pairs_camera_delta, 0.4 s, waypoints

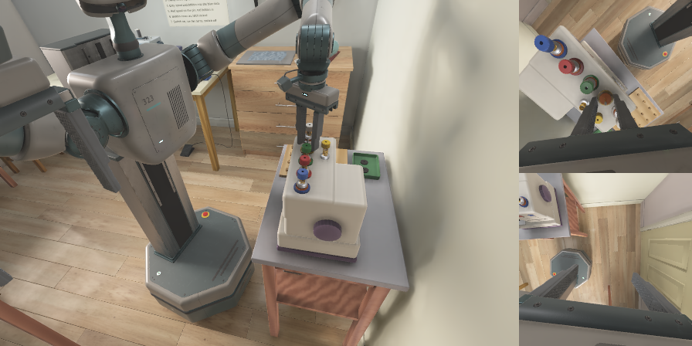R -233 56 297, 7 75 66, -44 62 -66, 128. L 137 -86 718, 7 75 66, -68 -45 58, 38. Base. Camera 693, -7 -75 -66

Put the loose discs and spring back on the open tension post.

R: position x=+0 y=+0 z=+0 | L: position x=+0 y=-32 z=-32 grip=-4 | base forward=+0 left=+0 turn_left=+0.0
